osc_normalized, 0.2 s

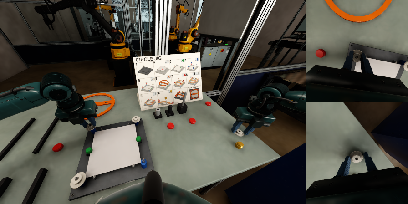R 409 -406 866, 0 -1 -100, -26 -97 1, 41. L 403 273 922, 21 6 -98, 26 -97 0, 23. Base. Head 0 38. Camera 116 0 1264, 79 0 -61, 0 -100 0

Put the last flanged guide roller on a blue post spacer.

[0.000, 0.000, 0.000, 0.000, 0.000, 0.000, 0.26, -0.002, 0.001, -0.058, 0.001, -0.006, 0.001, 0.99, 0.000, 0.000, 0.000, 0.000, 0.000]
